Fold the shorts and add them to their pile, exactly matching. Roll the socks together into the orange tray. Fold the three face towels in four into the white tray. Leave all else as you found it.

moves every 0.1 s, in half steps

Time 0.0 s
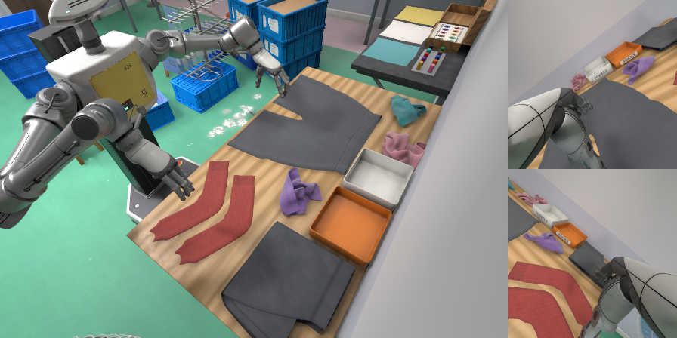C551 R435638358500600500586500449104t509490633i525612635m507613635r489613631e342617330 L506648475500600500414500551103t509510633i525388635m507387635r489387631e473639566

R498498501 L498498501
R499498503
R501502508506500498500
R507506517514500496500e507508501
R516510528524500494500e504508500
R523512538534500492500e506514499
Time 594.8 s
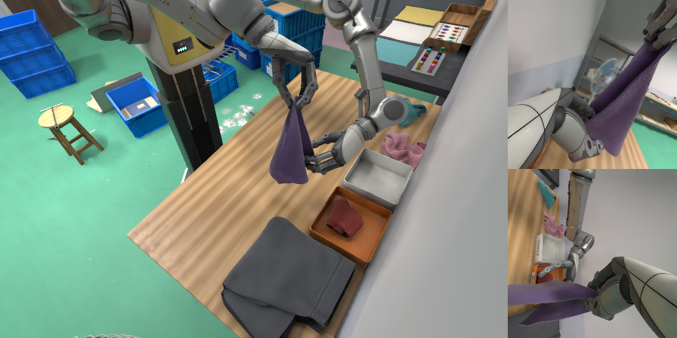C551 R519586370504584446600500509000t518545633i525561635m506561635r489556631e417497373 L531633375417550523526500596033t515474634i525425635m506424635r489424632e559571462

Rt501513495
Rt501513495
Rt501513495
Rt501513495
Rt501513495
Rt501513495
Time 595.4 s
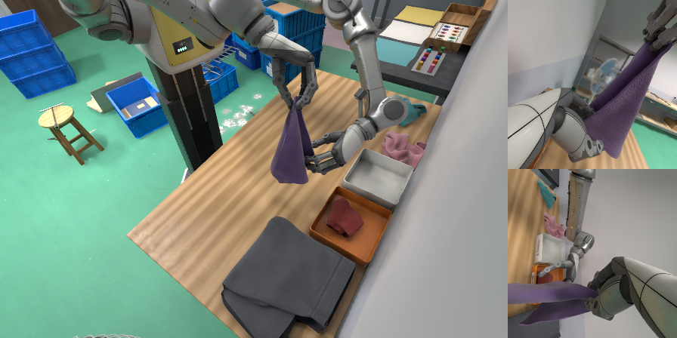C551 R519586370504584446600500509000t518545633i525561635m506561635r489556631e417497373 L531633375417550523526500596033t515474634i525425635m506424635r489424632e559571462

Rt501513495 Lt500498500i500502500m500503500r500503500
Rt501513495 L497498499i500501500m500501500r500505500
Rt501513495 L497498497t500501500i500499500r500501500
Rt501513495 L495498498t500498500i500502500m500503500r500502500
Rt501513495 L495498498t500497500i500504500m500505500r500504500
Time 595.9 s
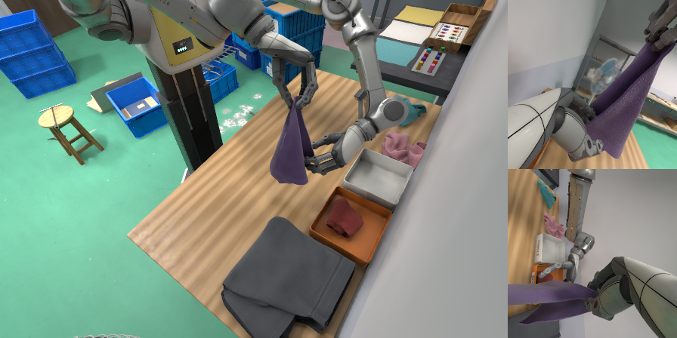C551 R519586370504584446600500509000t518545633i525561635m506561635r489556631e417497373 L531633374417550523526500596029t515472634i525427635m506427635r489427632e559572461

Rt501513495 L497498497m500505500
Rt501513495 L497498497t500497500i500504500m500505500r500506500
Rt501513495 L497498497t500497500i500504500m500505500
Rt501513495 L497498497t500497500i500504500m500504500
Rt501513495 Lt500497500i500504500
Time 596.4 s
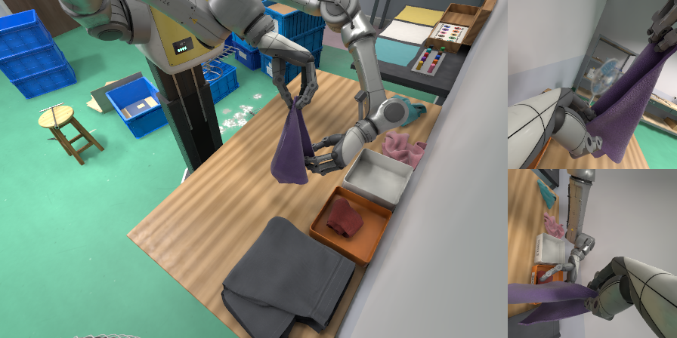C551 R519586370504584446600500509000t518545633i525561635m506561635r489556631e417497373 L531633372417550523526500596017t516467634i525433635m506435635r489434632e558572460

Rt501513495 Lt500497500
Rt501513495 Lt500497500i500503500m500501500r500501500
Rt501513495 L497498503t501497500i500504500m500505500r500505500
Rt501513495 Lt501497500i500504500m500505500r500506500
Rt501513495 Lt500497501i500504500m500505500r500506500
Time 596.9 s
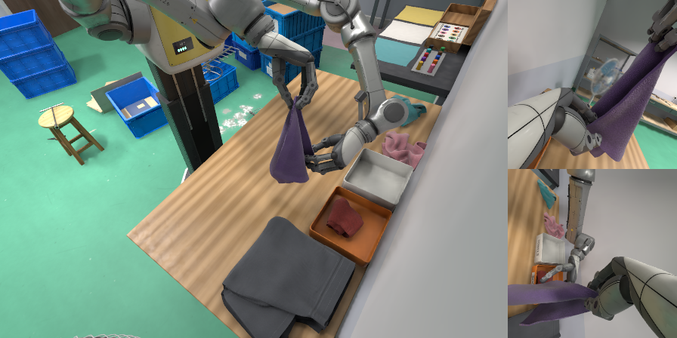C551 R519586370504584446600500509000t518545633i525561635m506561635r489556631e417497373 L531633372417550523526500596007t516463634i525439635m506440635r489439632e558572460

Rt501513495 Lt500497501i500505500m500505500r500506500
Rt501513495 Lt501496500i500505500m500505500r500506500
Rt501513495 Lt501494500i500505500m500506500r500506499
Rt501513495 Lt501494500i500505500m500506500r500505499
Rt501513495 Lt501493500i500506499
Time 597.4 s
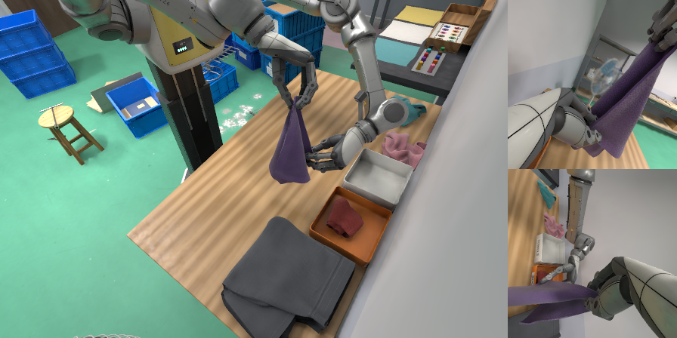C551 R519586370504584446600500509000t518545633i525561635m506561635r489556631e417497373 L531633372417550523526500596000t517460636i526444636m507445637r489448631e558572460

Rt501513495 Lt501493498i499504499m500503498
Rt501513495 Lt502485495i498508497m500506496
Rt501513495 Lt503478493i496512496m499508496
Rt501513495 Lt503476492i496513495m499509496
Rt501513495 Lt503477492
Rt501513495 Lt503477491
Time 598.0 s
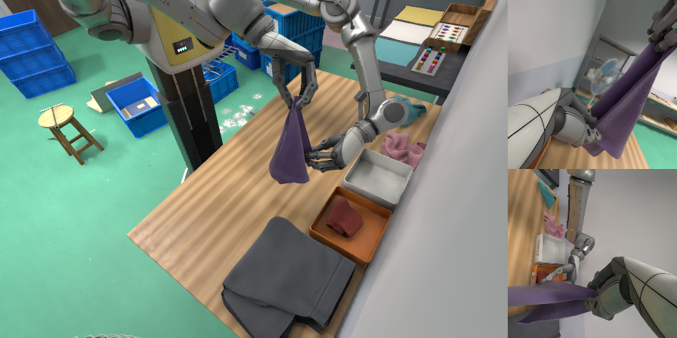C551 R519586370504584446600500509000t518545633i525561635m506561635r489556631e417497373 L531633372417550523526500596000t517459636i524445636m507446637r489449631e558572460

Rt501513495 Lt503477491
Rt501513495 Lt503477491
Rt501513495 Lt503477492i498512495
Rt501513495 Lt503477492
Rt501513495 Lt503477492
Rt501513495 Lt503477492
Rt501513495 Lt503477492
Rt501513495 Lt503477492
Rt501513495 Lt503477492
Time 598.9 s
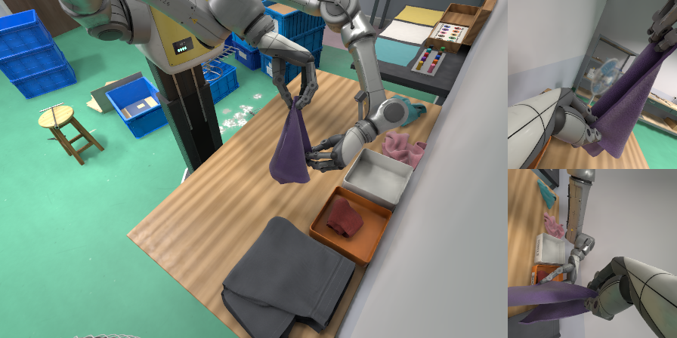C551 R519586370504584446600500509000t518545633i525561635m506561635r489556631e417497373 L531633372417550523526500596000t517458636i526445636m507446637r489449631e558572460

R496500502t501513495 L501496508499494498500t503477492
R496502502502502499500t501513495 L505492515498488496500t503477492
R496504502504504498500t501513495 L510486524499484494500t503477492
R494504502506506499500t501513495 L513484529499480494500t503478492
R494506502506506499500t501513495 L516484532499476494500t503478492
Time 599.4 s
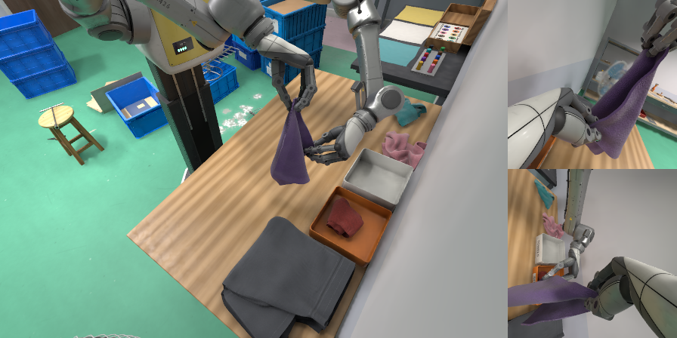C551 R518587370503586448600500505000t518545633i525561635m506561635r489556631e417498372 L533631376416554512513500599000t517458636i526445636m507446637r489449631e564566469

R494506501506506499500t501513495 L518484536499474492500t503478492
R494508501507506501500t501513495 L518482538499472492500t503478492e533464571
R494508501507506501500t501513495e506504499 L518482536499472492500t503478492
R493510503509506500500t501513495e506506499 L516482537500472491500t503478492
R492512501509508500500t501513495e506508498 L514484538500474489500t503478492
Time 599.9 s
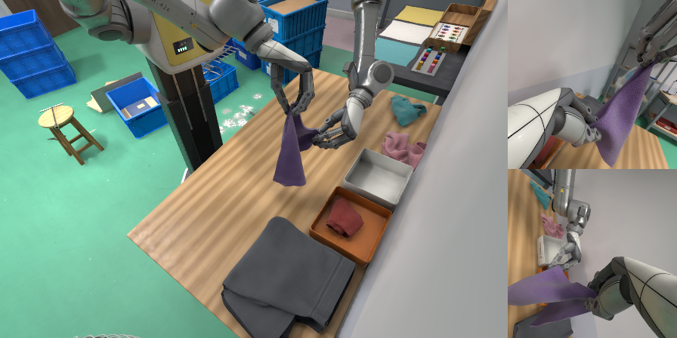C551 R517590371500589455600500500000t518545633i525561635m506561635r489556631e417499372 L539628385421560491488500599000t517458636i526445636m507446637r489449631e573557489

R493510503509508500500t501513495e507508497 L515482539502474488500t503478492
R493516505509510500500t501513495e509510496 L513488540503474488500t503478492
R492520508511510500500t501513495 L510486544505474487500t503478492
R491522508512512502500t501513495 L505486548509474485500t503478492
R491526510512512503500t501513495 L502486549510474483500t503478492
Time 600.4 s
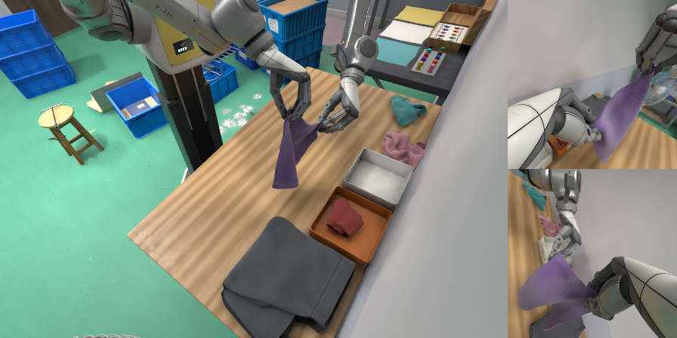C551 R516595372496593462600501492000t518545633i525561635m506561635r489556631e419501371 L542625394431569477467498594000t517458636i526445636m507446637r489449631e577553508

R490526511512514503500t501513495 L499486548512476482500t503478492
R489528509514514503500t501513495m500495498 L497490543514478481500t503478492
R488528507513514501500t501513495 L492492536515478480500t503478492
R485530505513514501500t501513495 L487494530516480482500t503478492
R482530503514514503500t501513495 L483496527519482483500t503478492
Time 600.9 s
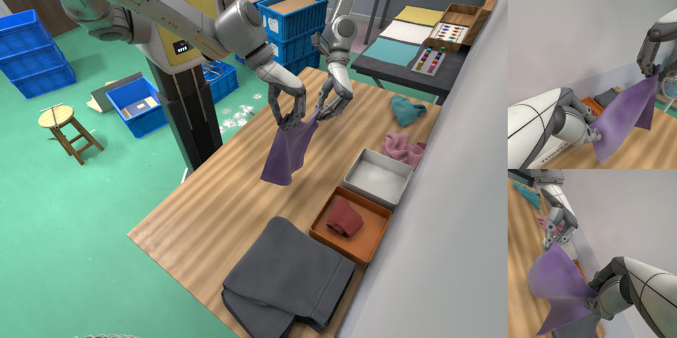C551 R513604375489596476597506478000t518545633i526561635m507561635r489556631e421505368 L542624405450583474446494584000t517458636i526445636m507446637r489449631e576544517

R481532502514514503500t501513495e509516490 L482498525521482482500t503478492
R481532502514514503500t501513495 L477498523522484480500t503478492
R477534503514514503500t501513495 L475500522524484479500t503478492
R477536501513516501500t501513495 L475502522524486481500t503478492
R476534500512516502500t501513495 L476500519523488483500t503478492
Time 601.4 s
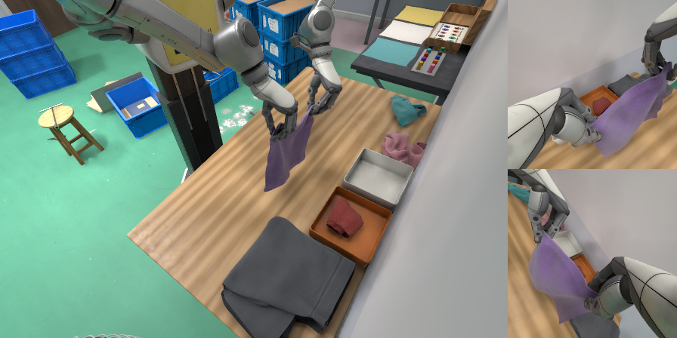C551 R508612376485598489594511468000t518545633i526561635m507561635r489556631e421509365 L538624411466593483434489575000t517458636i526445636m507446637r489449631e572532509

R478532501512514502500t501513495 L474500516524492485500t503478492
R479530502512512502500t501513495 L474502516522496486500t503478492
R480530504512512502500t501513495 L474504516520498487500t503478492e469460437
R478530505510512502500t501513495 L475506513521498489500t503478492e469464439
R478530505510510502500t501513495 L473506514519498489500t503478492e470470441
